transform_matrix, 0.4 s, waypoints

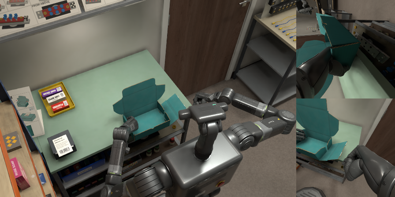R 388 -284 970, 2 48 -87, 100 3 4, 0, tips 21 44 80, 18 47 124, 6 44 75, -10 40 66, -22 39 60. L 504 91 882, 73 6 -68, 2 99 11, 3, tips 15 -38 124, 21 -56 125, 4 -55 124, -12 -53 120, -27 -55 109. Base. Camera -396 459 2360, 54 -30 -78, -47 -88 2
right matrix: -0.040 0.999 0.020 0.388 0.875 0.025 0.484 -0.284 0.483 0.037 -0.875 0.970; gripper: 0.000; thumb: 0.021 0.044 0.080; index: 0.018 0.047 0.124; middle: 0.006 0.044 0.075; ring: -0.010 0.040 0.066; little: -0.022 0.039 0.060
left matrix: -0.687 0.025 0.727 0.504 0.098 0.993 0.059 0.091 -0.720 0.112 -0.684 0.882; gripper: 0.003; thumb: 0.015 -0.038 0.124; index: 0.021 -0.056 0.125; middle: 0.004 -0.055 0.124; ring: -0.012 -0.053 0.120; little: -0.027 -0.055 0.109
base: 0.000 0.000 0.000

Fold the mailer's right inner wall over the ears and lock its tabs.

right matrix: -0.255 0.962 -0.092 0.401 0.914 0.271 0.303 -0.302 0.317 -0.007 -0.949 0.977; index: 0.017 0.048 0.124; little: -0.023 0.039 0.060
left matrix: -0.692 0.031 0.722 0.503 0.101 0.993 0.054 0.091 -0.715 0.111 -0.690 0.875; gripper: 0.000; thumb: 0.019 -0.076 0.102; index: 0.019 -0.033 0.113; middle: 0.005 -0.049 0.121; ring: -0.012 -0.048 0.118
